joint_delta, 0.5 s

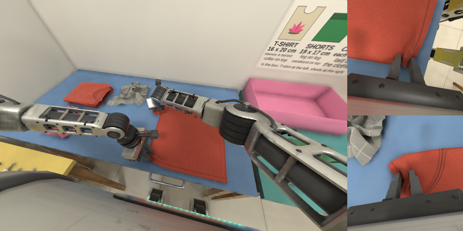R joints 65 -19 -94 43 47 -49 44, 532 196 798, 47 29 -83, 53 -85 0, 20. L joints 57 63 -97 133 59 -58 -16, 257 150 796, -1 -31 -95, -100 0 1, 20. Torso joints 412. Base. Head 12 52. Camera 113 15 1278, 60 13 -79, 21 -98 0

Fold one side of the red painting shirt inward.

R500509504500508504485488 L503494503486506503490486 B500500500
